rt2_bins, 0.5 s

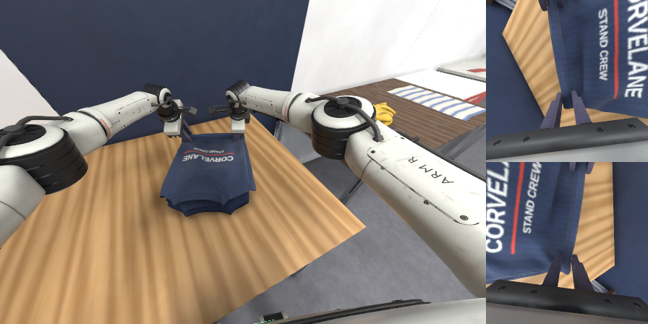R 742 -64 94, 46 1 -89, 88 -9 46, 24. L 763 144 93, 46 -10 -88, -88 9 -47, 24. Base. Head -8 45. Camera 150 -11 519, 70 -10 -71, -14 -99 0

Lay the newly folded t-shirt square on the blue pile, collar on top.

0 137 127 137 126 112 127 135 137 126 138 126 114 128 136 128 128 128 128 128
